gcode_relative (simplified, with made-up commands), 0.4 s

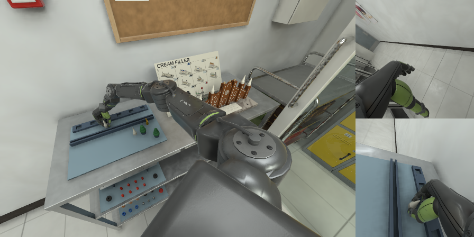R 673 -204 24, -9 13 -99, 84 55 0, 6, tips 15 31 124, 16 60 125, 7 44 66, -10 40 59, -21 40 53. L 270 483 255, 0 0 -100, -85 -53 -1, 96, tips 15 12 123, 21 -106 124, 4 -106 125, -13 -107 122, -28 -104 102. Base. Head -52 46. Camera 71 -63 564, 43 -55 -72, -79 -61 0

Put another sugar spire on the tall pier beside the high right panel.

T1 G91 G1 X-26.0 Y-22.3 Z38.0 A-0.1 B0.0 C-1.0 S0.0
T1 M100 (middle) 0.1 1.2 -3.2
T1 M100 (ring) -0.9 1.6 -1.4
T1 M100 (little) -0.4 0.8 -1.2
T2 G91 G1 X0.2 Y0.3 Z-0.2
